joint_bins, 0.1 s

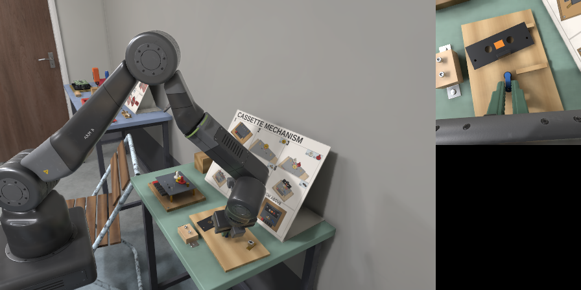R joints 26 55 79 36 61 53, 530 -162 30, 10 52 -85, 98 -18 0, 10. Torso joints 483. Camera 165 -759 607, 44 80 -40, 88 -47 2

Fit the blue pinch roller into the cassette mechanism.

127 124 129 127 130 131 16 128
